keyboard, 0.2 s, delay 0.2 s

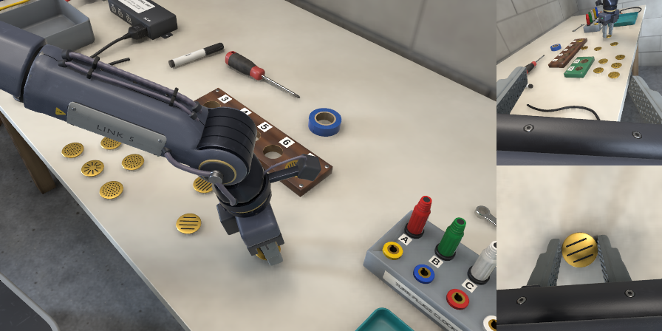R 21 581 396, 25 97 6, 24 0 -97, 39. L -593 394 826, 91 7 -42, -42 30 -86, 110. Camera 1398, -1 72 69, 100 2 0

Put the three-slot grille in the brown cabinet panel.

R> a4 r23 w8 q2 x9
